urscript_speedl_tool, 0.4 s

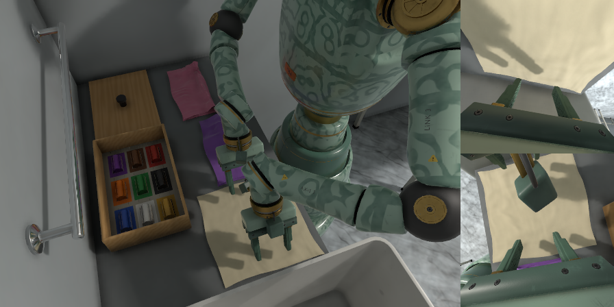R 35 732 433, 14 90 -41, -95 0 -32, 62. L 94 734 263, 15 90 -41, 95 -1 32, 64. Base. Camera 782, 0 81 59, 100 1 0

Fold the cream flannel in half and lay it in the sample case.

speedl(in_tool([-0.022, 0.003, 0.055, 0.00, 0.00, 0.00]), a=5) # right
rq_move(112) # right
speedl(in_tool([0.023, -0.007, 0.043, 0.00, 0.00, 0.00]), a=5) # left
rq_move(108) # left
set_base([0.000, 0.000, 0.000])
